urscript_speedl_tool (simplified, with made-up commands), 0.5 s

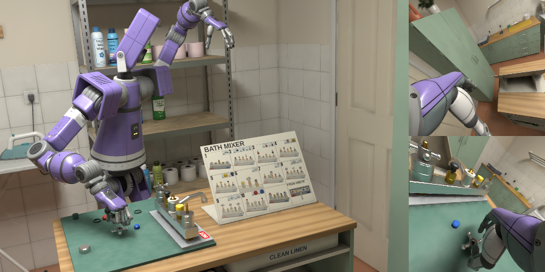R -343 659 1421, 0 100 0, 86 0 -51, 19, tips 17 23 106, 17 71 108, 6 44 74, -10 40 66. L 58 88 2041, 0 100 0, -84 0 54, 96, tips 15 12 123, 21 -106 124, 4 -106 125, -13 -107 122. Base. Camera 704, -2 24 97, 100 7 0

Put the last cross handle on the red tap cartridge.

right: speedl(in_tool([-0.002, -0.002, 0.035, 0.00, 0.00, 0.00]), a=5)
right: rq_move(204)
right: set_thumb([0.000, 0.000, 0.000])
right: set_index([0.000, 0.000, 0.000])
right: set_middle([0.000, 0.000, 0.000])
right: set_ring([0.000, 0.000, 0.000])
left: speedl(in_tool([0.000, 0.000, 0.000, 0.00, 0.00, 0.00]), a=5)
left: rq_move(0)
left: set_thumb([0.000, 0.000, 0.000])
left: set_index([0.000, 0.000, 0.000])
left: set_middle([0.000, 0.000, 0.000])
left: set_ring([0.000, 0.000, 0.000])
set_base([0.000, 0.000, 0.000])
